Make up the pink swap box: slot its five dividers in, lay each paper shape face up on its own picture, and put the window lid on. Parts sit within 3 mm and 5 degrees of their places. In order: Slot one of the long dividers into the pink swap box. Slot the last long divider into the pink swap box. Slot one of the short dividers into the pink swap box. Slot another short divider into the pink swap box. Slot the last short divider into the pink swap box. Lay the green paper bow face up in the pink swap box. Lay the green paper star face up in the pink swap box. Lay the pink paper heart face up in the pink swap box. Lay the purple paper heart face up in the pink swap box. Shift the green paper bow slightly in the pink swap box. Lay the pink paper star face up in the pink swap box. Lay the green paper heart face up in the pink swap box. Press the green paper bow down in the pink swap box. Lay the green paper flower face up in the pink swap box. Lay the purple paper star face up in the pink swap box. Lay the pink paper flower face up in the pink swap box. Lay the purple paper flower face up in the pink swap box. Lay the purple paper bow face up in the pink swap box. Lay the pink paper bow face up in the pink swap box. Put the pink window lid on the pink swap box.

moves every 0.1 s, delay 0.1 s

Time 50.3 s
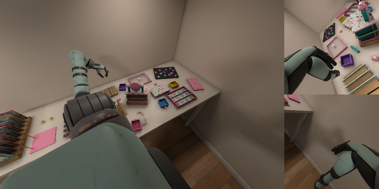C549 R605598241500600500582500557081t513490603i518589604m503590605e606568157 L420609394501600500414501448013t512473604i518448605m504448606e420591321 E555547

L492544498500502501500e513513501
L498547499
L501546499
L501542499
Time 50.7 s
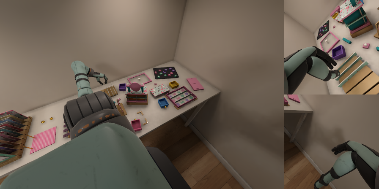C549 R605598241500600500582500557081t513490603i518589604m503590605e606568156 L415628393501600500412501452013t512473604i518448605m504448606e424595321 E555547

L500530499
L500518498
L500507498
hold
